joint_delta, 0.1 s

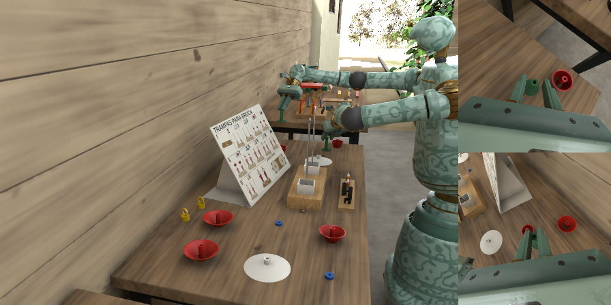R joints 96 27 -65 43 -101 88 -81, 736 -192 949, 27 63 -73, 92 -40 -1, 13. L joints 89 -1 -97 86 -146 55 26, 514 -198 814, 35 -59 -73, -87 -50 -1, 32. Torso joints 216. Base. Camera 425 1588 1344, 29 -90 -33, -95 -31 -2

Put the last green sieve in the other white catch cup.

R500500500500500500500497 L500499500499501500500477 B500500500
